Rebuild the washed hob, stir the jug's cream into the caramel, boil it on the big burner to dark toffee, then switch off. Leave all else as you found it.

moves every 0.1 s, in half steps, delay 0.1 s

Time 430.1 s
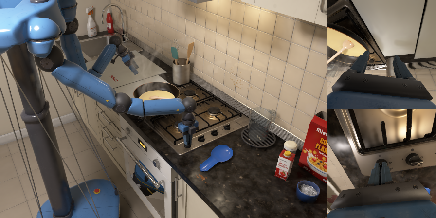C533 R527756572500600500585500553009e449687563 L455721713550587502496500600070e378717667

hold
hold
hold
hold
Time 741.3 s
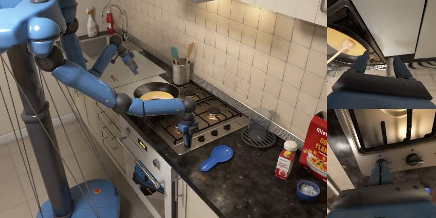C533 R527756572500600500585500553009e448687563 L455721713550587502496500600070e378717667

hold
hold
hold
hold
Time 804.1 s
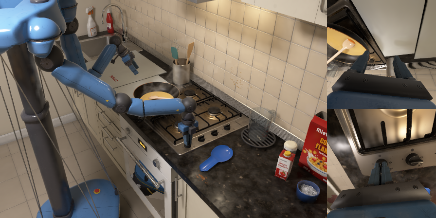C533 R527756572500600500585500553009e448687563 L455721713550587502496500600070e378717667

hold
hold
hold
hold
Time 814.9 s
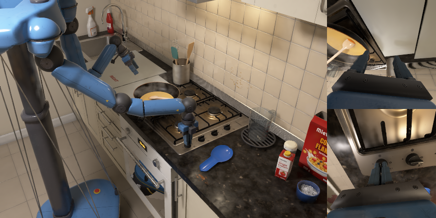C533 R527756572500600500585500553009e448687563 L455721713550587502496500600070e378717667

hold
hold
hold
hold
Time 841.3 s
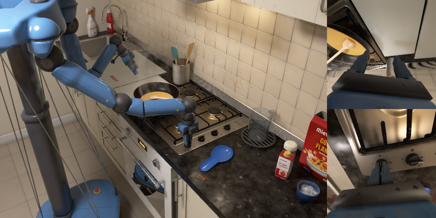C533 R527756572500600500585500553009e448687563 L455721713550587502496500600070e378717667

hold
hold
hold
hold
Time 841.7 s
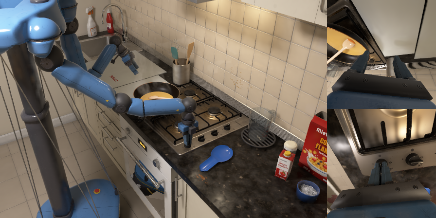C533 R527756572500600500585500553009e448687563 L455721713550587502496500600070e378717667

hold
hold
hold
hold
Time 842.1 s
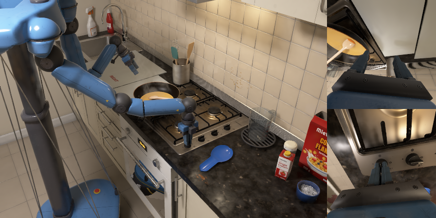C533 R527756572500600500585500553009e448687563 L455721713550587502496500600070e378717667

hold
hold
hold
hold
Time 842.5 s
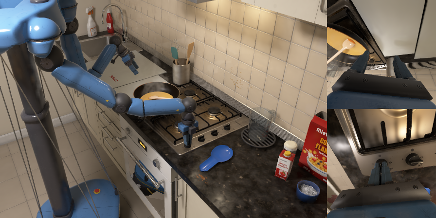C533 R527756572500600500585500553009e448687563 L455721713550587502496500600070e378717667

hold
hold
hold
hold
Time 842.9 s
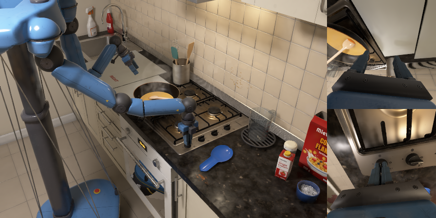C533 R527756572500600500585500553009e448687563 L455721713550587502496500600070e378717667

hold
hold
hold
hold
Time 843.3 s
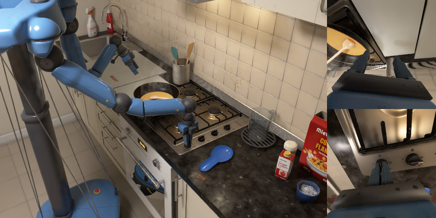C533 R527756572500600500585500553009e448687563 L455721713550587502496500600070e378717667

hold
hold
hold
hold
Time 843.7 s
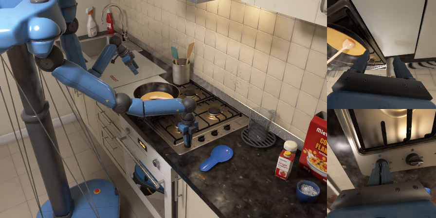C533 R527756572500600500585500553009e448687563 L455721713550587502496500600070e378717667

hold
hold
hold
hold
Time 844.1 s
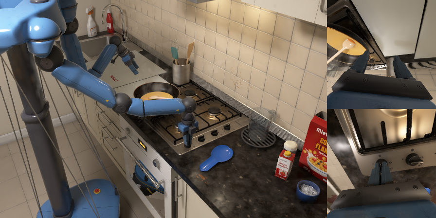C533 R527756572500600500585500553009e448687563 L455721713550587502496500600070e378717667

hold
hold
hold
hold
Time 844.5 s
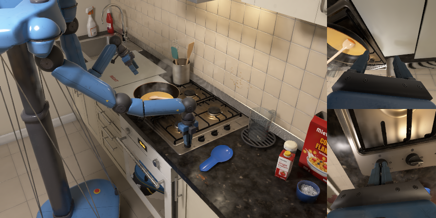C533 R527756572500600500585500553009e448687563 L455721713550587502496500600070e378717667

hold
hold
hold
hold
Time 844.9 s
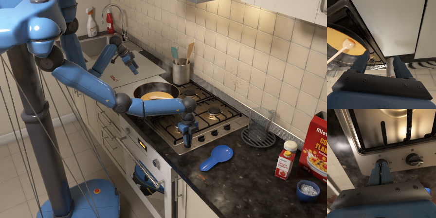C533 R527756572500600500585500553009e448687563 L455721713550587502496500600070e378717667

hold
hold
hold
hold
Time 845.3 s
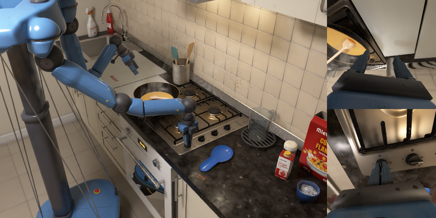C533 R527756572500600500585500553009e448687563 L455721713550587502496500600070e378717667

hold
hold
hold
hold
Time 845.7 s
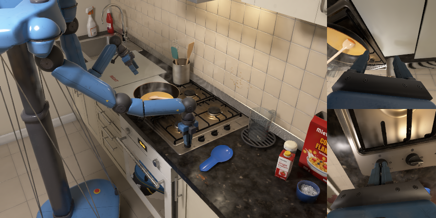C533 R527756572500600500585500553009e448687563 L455721713550587502496500600070e378717667

hold
hold
hold
hold
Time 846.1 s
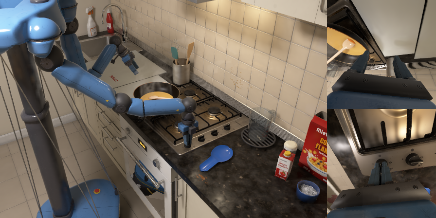C533 R527756572500600500585500553009e448687563 L455721713550587502496500600070e378717667

hold
hold
hold
hold
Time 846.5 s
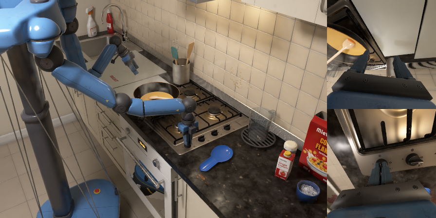C533 R527756572500600500585500553009e448687563 L455721713550587502496500600070e378717667

hold
hold
hold
hold
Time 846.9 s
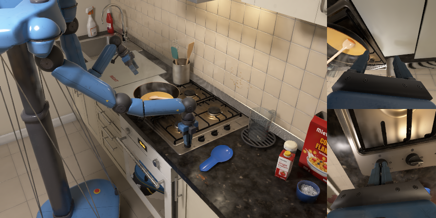C533 R527756572500600500585500553009e448687563 L455721713550587502496500600070e378717667

hold
hold
hold
hold
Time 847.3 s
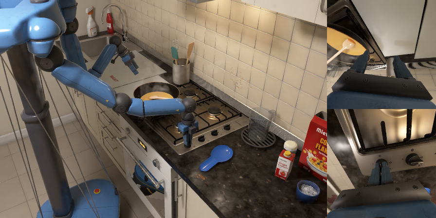C533 R527756572500600500585500553009e448687563 L455721713550587502496500600070e378717667

hold
hold
hold
hold
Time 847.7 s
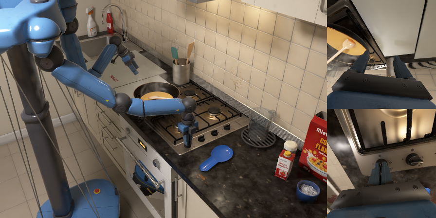C533 R527756572500600500585500553009e448687563 L455721713550587502496500600070e378717667

hold
hold
hold
hold
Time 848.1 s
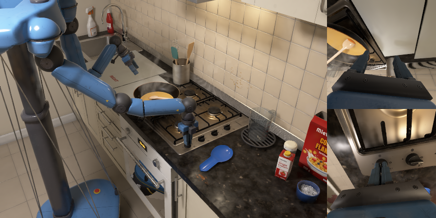C533 R527756572500600500585500553009e448687563 L455721713550587502496500600070e378717667

hold
hold
hold
hold
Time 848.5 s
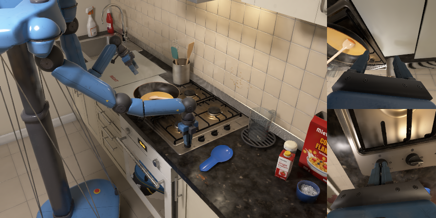C533 R527756572500600500585500553009e448687563 L455721713550587502496500600070e378717667

hold
hold
hold
hold
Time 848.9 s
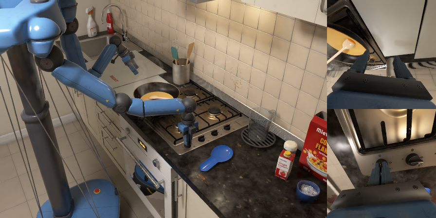C533 R527756572500600500585500553009e448687563 L455721713550587502496500600070e378717667

hold
hold
hold
hold
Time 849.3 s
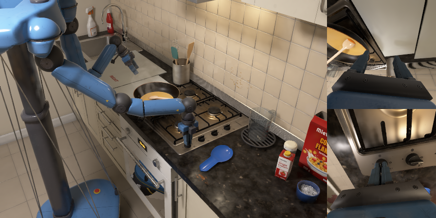C533 R527756572500600500585500553009e448687563 L455721713550587502496500600070e378717667

hold
hold
hold
hold
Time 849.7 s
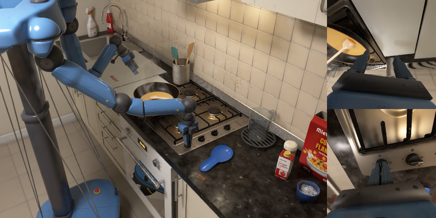C533 R527756572500600500585500553009e448687563 L455721713550587502496500600070e378717667

hold
hold
hold
hold
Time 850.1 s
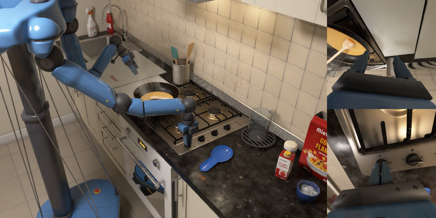C533 R527756572500600500585500553009e448687563 L455721713550587502496500600070e378717667

hold
hold
hold
hold
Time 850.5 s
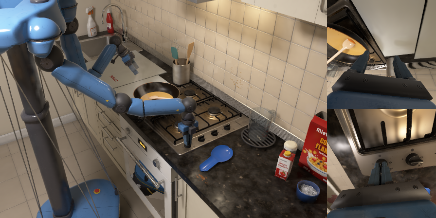C533 R527756572500600500585500553009e448687563 L455721713550587502496500600070e378717667

hold
hold
hold
hold
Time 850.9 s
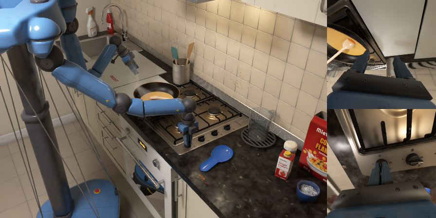C533 R527756572500600500585500553009e448687563 L455721713550587502496500600070e378717667

hold
hold
hold
hold
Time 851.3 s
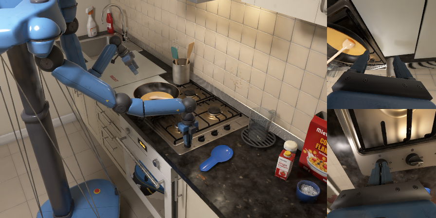C533 R527756572500600500585500553009e448687563 L455721713550587502496500600070e378717667

hold
hold
hold
hold
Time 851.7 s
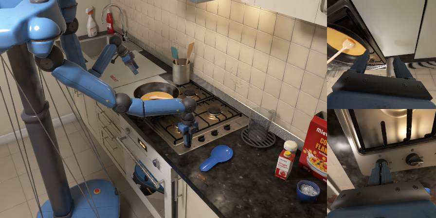C533 R527756572500600500585500553009e448687563 L455721713550587502496500600070e378717667

hold
hold
hold
hold
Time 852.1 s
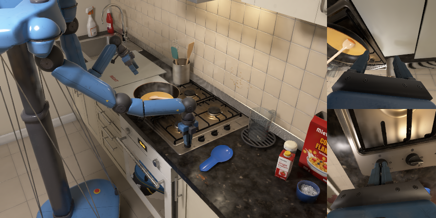C533 R527756572500600500585500553009e448687563 L455721713550587502496500600070e378717667

hold
hold
hold
hold
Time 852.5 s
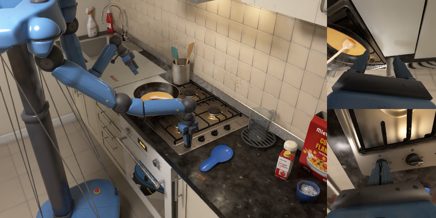C533 R527756572500600500585500553009e448687563 L455721713550587502496500600070e378717667

hold
hold
hold
hold
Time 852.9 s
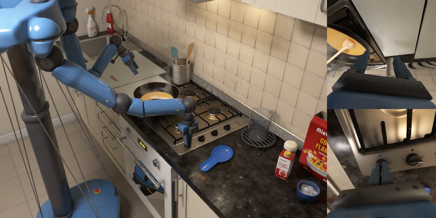C533 R527756572500600500585500553009e448687563 L455721713550587502496500600070e378717667

hold
hold
hold
hold
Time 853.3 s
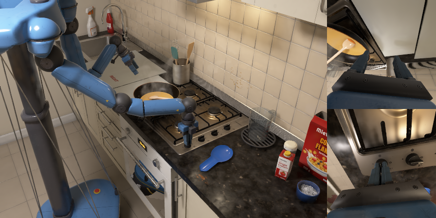C533 R527756572500600500585500553009e448687563 L455721713550587502496500600070e378717667

hold
hold
hold
hold
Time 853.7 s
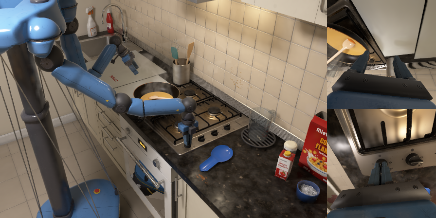C533 R527756572500600500585500553009e448687563 L455721713550587502496500600070e378717667

hold
hold
hold
hold
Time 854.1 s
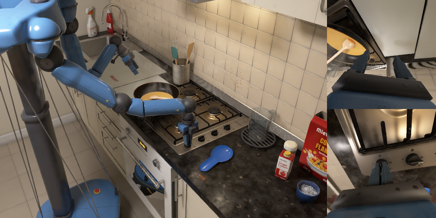C533 R527756572500600500585500553009e448687563 L455721713550587502496500600070e378717667

hold
hold
hold
hold
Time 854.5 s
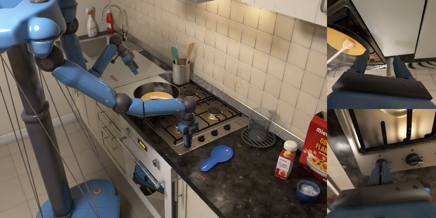C533 R527756572500600500585500553009e448687563 L455721713550587502496500600070e378717667

hold
hold
hold
hold
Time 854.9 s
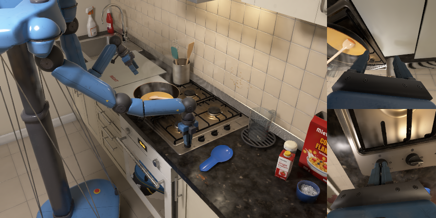C533 R527756572500600500585500553009e448687563 L455721713550587502496500600070e378717667

hold
hold
hold
hold
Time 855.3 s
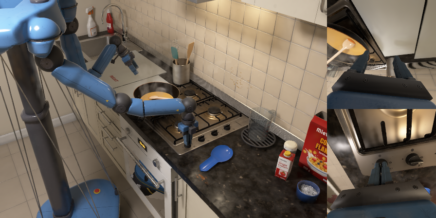C533 R527756572500600500585500553009e448687563 L455721713550587502496500600070e378717667

hold
hold
hold
hold
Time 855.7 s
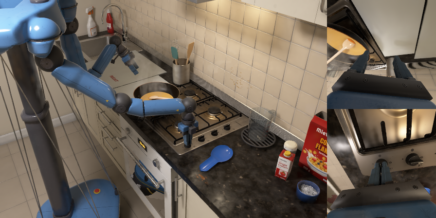C533 R527756572500600500585500553009e448687563 L455721713550587502496500600070e378717667

hold
hold
hold
hold
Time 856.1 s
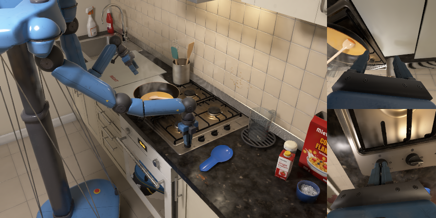C533 R527756572500600500585500553009e448687563 L455721713550587502496500600070e378717667

hold
hold
hold
hold
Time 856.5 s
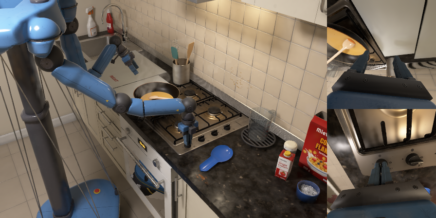C533 R527756572500600500585500553009e448687563 L455721713550587502496500600070e378717667

hold
hold
hold
hold
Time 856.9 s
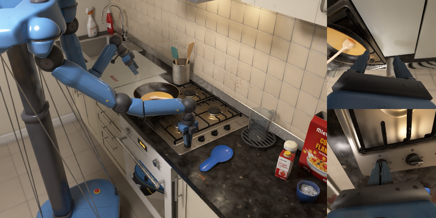C533 R527756572500600500585500553009e448687563 L455721713550587502496500600070e378717667

hold
hold
hold
hold
